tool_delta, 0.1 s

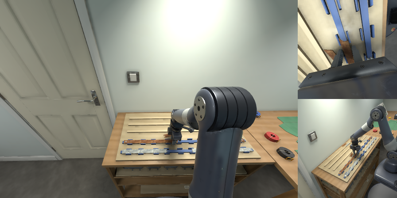R 159 637 412, 0 100 0, 2 0 -100, 31. Base. Camera 674, 0 59 81, 100 0 0

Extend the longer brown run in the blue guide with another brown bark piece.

R504497486500500500500
